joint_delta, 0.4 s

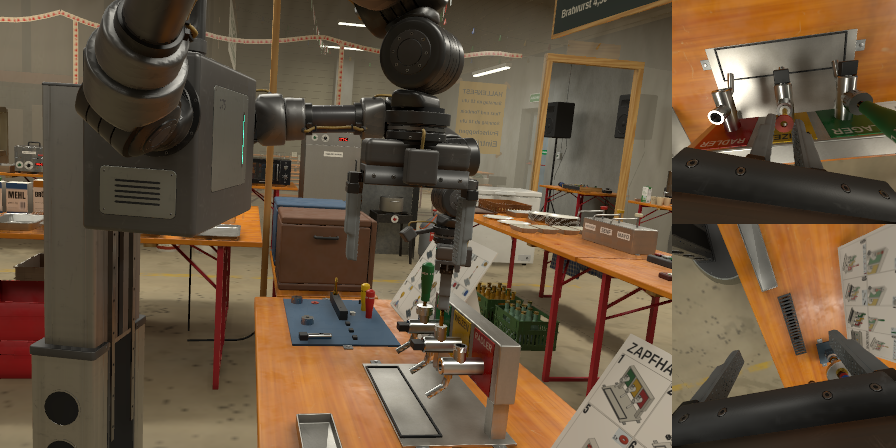R joints 140 47 -134 122 -70 25 -124, 437 -361 1170, 0 0 -100, 99 17 0, 110. L joints 97 16 -112 92 -69 6 160, 542 135 981, 0 0 -100, 10 99 0, 23. Torso joints 826. Base. Camera 409 -988 1287, -8 99 -15, 99 9 7

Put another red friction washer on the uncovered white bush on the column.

L491499497496505492498495 B500500500
